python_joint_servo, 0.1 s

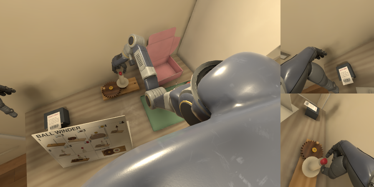R joints 6 35 7 71 31 -93 -68, 556 -182 207, -1 0 -100, 48 88 0, 18, tips 16 24 124, 15 69 125, 7 44 68, -10 40 62, -22 40 56. L joints 53 54 -48 107 41 -99 18, 508 289 390, 0 0 -100, -100 0 0, 96, tips 15 12 123, 21 -106 124, 4 -106 125, -13 -107 122, -28 -104 102. Torso joints 733. Base. Head -33 62. Camera 88 -34 795, 39 -26 -88, -55 -84 0
right.servo_j([0.110, 0.613, 0.118, 1.232, 0.547, -1.627, -1.188])
right.gripper.move(0.018)
right.move_thumb(0.016, 0.024, 0.124)
right.move_index(0.015, 0.069, 0.125)
right.move_middle(0.007, 0.044, 0.068)
right.move_ring(-0.010, 0.040, 0.062)
right.move_little(-0.022, 0.040, 0.056)
left.servo_j([0.931, 0.936, -0.835, 1.861, 0.708, -1.722, 0.312])
left.gripper.move(0.096)
left.move_thumb(0.015, 0.012, 0.123)
left.move_index(0.021, -0.106, 0.124)
left.move_middle(0.004, -0.106, 0.125)
left.move_ring(-0.013, -0.107, 0.122)
left.move_little(-0.028, -0.104, 0.102)
torso.move(0.733)
base.move(0.000, 0.000, 0.000)
head.move(-0.577, 1.081)

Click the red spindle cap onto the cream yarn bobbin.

right.servo_j([0.110, 0.615, 0.118, 1.232, 0.547, -1.628, -1.188])
right.move_thumb(0.015, 0.024, 0.124)
right.move_middle(0.006, 0.044, 0.071)
right.move_ring(-0.010, 0.040, 0.064)
right.move_little(-0.022, 0.040, 0.058)
